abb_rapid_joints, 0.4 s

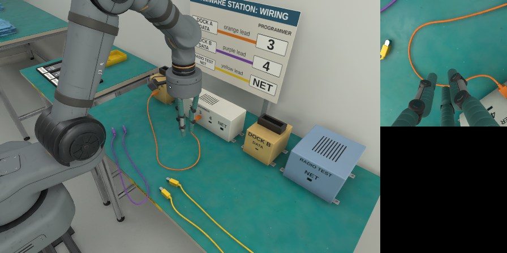R joints 14 -16 22 112 -18 56 -8, 533 -35 100, -3 -4 -100, 3 100 -4, 23. Torso joints 701. Base. Camera 114 -475 611, 55 54 -64, 70 -71 0
MoveAbsJ [13.5,-15.9,21.9,112.4,-17.9,55.7,-8.3], vmax, fine, tool0;
g_MoveTo 22.6;
Set_torso [701.2];
Set_base [0.0,0.0,0.0];

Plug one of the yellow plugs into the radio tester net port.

MoveAbsJ [23.0,-23.2,10.3,132.2,-20.7,45.0,-39.1], vmax, fine, tool0;
Set_base [-0.1,0.0,0.0];
